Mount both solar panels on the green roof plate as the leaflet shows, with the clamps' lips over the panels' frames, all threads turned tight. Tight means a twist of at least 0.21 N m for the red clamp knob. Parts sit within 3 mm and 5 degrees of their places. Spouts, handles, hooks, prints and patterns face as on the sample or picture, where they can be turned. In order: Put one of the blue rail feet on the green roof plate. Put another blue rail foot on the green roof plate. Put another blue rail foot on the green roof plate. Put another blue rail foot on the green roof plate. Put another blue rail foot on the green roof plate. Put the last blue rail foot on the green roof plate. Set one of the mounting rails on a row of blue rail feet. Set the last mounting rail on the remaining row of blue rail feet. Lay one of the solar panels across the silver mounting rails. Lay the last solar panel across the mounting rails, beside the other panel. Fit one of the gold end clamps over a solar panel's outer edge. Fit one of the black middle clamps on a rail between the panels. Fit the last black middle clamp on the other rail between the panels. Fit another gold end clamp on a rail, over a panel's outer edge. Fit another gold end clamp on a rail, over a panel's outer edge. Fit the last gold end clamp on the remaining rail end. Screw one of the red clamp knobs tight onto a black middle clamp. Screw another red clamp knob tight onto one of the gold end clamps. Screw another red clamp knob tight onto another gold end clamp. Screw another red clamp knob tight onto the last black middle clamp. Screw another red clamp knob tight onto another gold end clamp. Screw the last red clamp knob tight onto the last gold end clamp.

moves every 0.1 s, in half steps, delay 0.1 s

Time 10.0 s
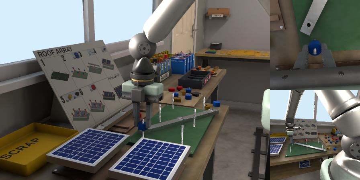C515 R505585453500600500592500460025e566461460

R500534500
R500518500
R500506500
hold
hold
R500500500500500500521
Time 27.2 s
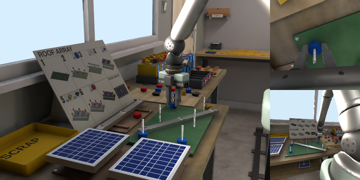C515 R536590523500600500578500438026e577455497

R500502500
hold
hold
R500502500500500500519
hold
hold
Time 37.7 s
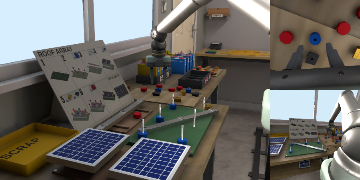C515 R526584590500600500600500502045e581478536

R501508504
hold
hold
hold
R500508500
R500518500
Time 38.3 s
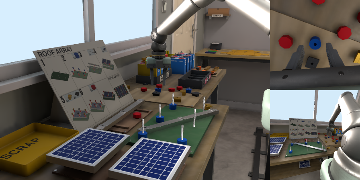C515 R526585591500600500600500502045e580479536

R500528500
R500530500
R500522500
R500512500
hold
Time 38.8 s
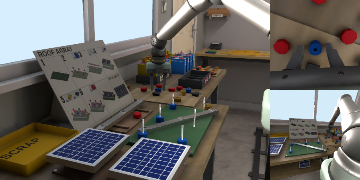C515 R526591591500600500600500502045e579482538

hold
R500500500501500498460
R500500500501500498460
R500500500500500500460
R500500500500500500490
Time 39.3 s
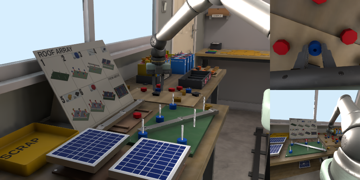C515 R526591591500600500600500502025e579482537

R500500500500500500490
R500500500500500500490
R500500500
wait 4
R501488498
R502474492
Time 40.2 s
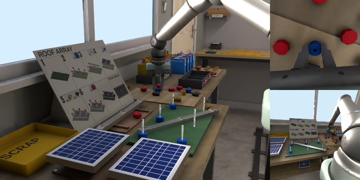C515 R526591591500600500600500502025e579481537

R504460472
R508454446
R514458414
R518468393
R520474381
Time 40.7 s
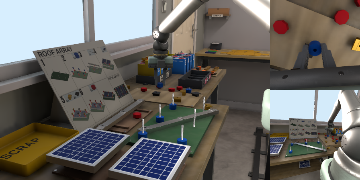C515 R529581576500600501600500502025e583466526

R521474377
R521474377
R520474379
R520476379
R521478377
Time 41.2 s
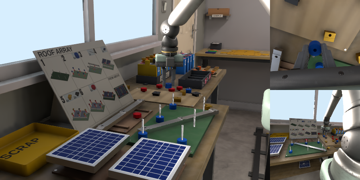C515 R536573539500600501600500502025e590450506

R521484377
R521490377
R521494377
R522496375
R522498375
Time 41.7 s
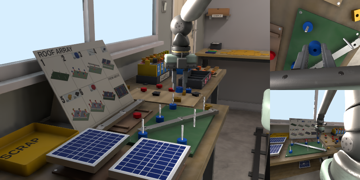C515 R542571509500600501600500502025e597442489

R520500379
R517502388
R515506402
R512508435
R506508466
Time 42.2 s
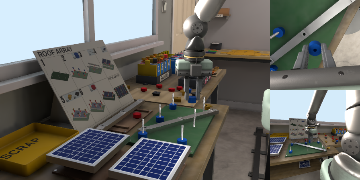C515 R547571479500600501600500502025e600439479

R502506486
hold
hold
hold
hold
R499504502
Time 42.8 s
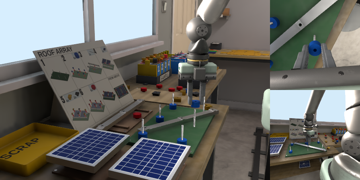C515 R548572476500600500600500502025e600439478

R499510502
R500520500
R500528500
R500540500
R500550500
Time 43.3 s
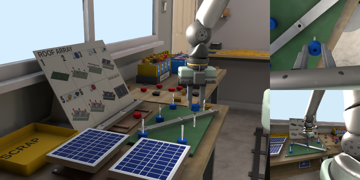C515 R548579476500600500600500502025e593442479

R500554500
R500550500
R500536500
R500520500
hold
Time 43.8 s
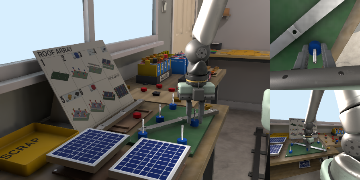C515 R548590476501600500600499502025e582448479

hold
hold
hold
R500502500500500500521
hold
hold
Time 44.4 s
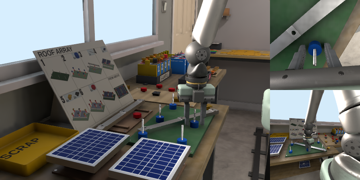C515 R548590476500600500600500502046e582448479

hold
R498494499
R498486499
R500474500
R502460501
R500460500
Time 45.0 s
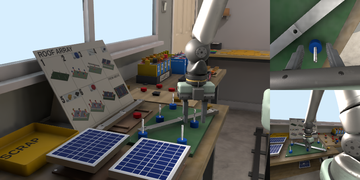C515 R548586476500600500600500502046e588445479

R500470500
R500482500
hold
hold
hold
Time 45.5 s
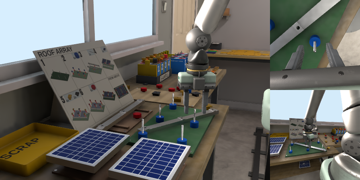C515 R548580476500600500600500502046e592443479

B497500500
B489500500
B478500500
B467500500
B457500500
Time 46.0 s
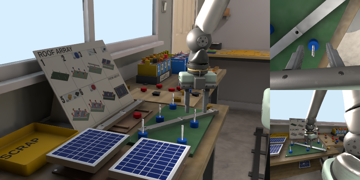C515 R550580482500600500600500502046e595443487

B449500500
B442500500
B438500500
B436500500
B435501500
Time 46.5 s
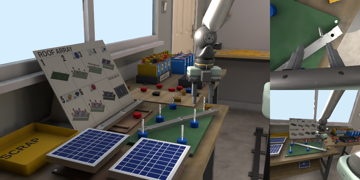C515 R563580510500600500600500502046e608443516

B437501500
B440500501
B446500501
B454500500
B463500500
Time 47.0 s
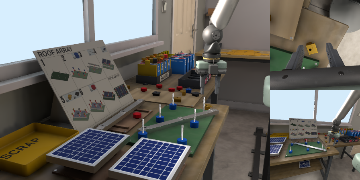C515 R576580540500600500600500502046e621443545

B473500500
B484500500
hold
hold
R494500513500498500500 B500500500
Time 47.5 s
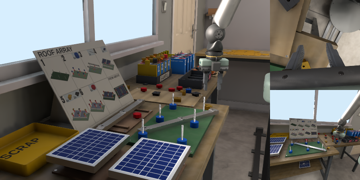C515 R580580549500600500600500502046e624443552

R488502534500496500500
R479504563500494500500
R468504582500490500500
R464504596500488500500
R463504602500488500500
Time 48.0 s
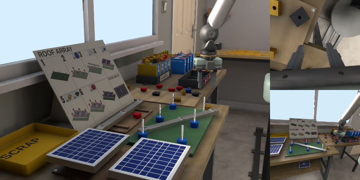C515 R574581564500600500600500509046e621445562

R463504602500490500500
R464506598502490501500
R470512583501490502500
R476518564499492502500
R486518538500496500500
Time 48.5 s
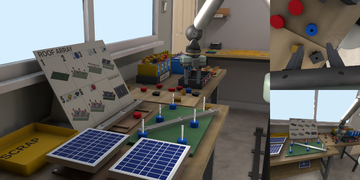C515 R564584591500600500598500519046e616452576

R494516513
hold
R500502500
R500500500
hold
R500502500
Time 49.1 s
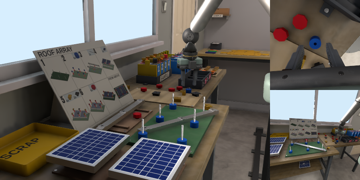C515 R563586592500600500598500520046e614454577

R500510500
R500518500
R499526502
R502530501
R500524500
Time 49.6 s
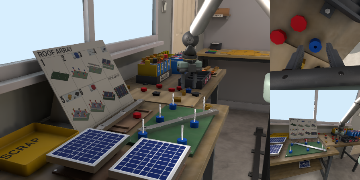C515 R563591592500600500598500519046e611457579

R500514500
hold
hold
R500500500500500500460
R500500500500500500460
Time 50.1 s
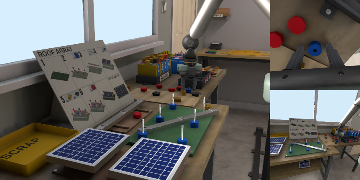C515 R563593593500600500598500519045e609458579

R500500500500500500460
R498498499500500500490
R498500499500500500490
R500500500500500500490
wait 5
R501488498
